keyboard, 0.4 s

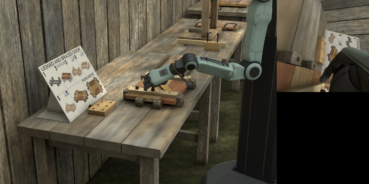R 51 780 2082, -41 68 61, -86 -6 -51, 15, tips 11 32 148, 21 79 150, 8 53 89, -13 48 80. Base. Camera 870, 0 36 93, 100 1 0

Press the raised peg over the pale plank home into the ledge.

> r16 x3 thumb 7 1 0
